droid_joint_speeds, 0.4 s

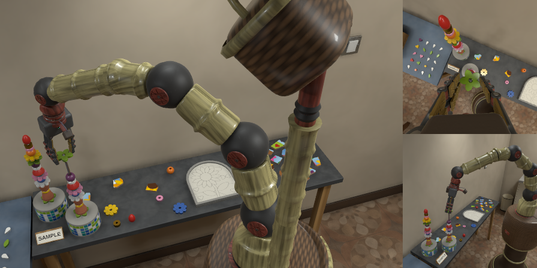R joints 7 17 30 66 -6 57 25, 733 -104 1133, 17 -10 -98, -49 -87 1, 52. Torso joints 265. Base. Camera -21 705 2047, 24 -73 -64, -95 -30 -1

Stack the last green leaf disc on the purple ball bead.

[0.02, 0.01, 0.05, 0.04, 0.05, -0.12, -0.26, 0.67, 0.000, 0.000, 0.000, 0.000]
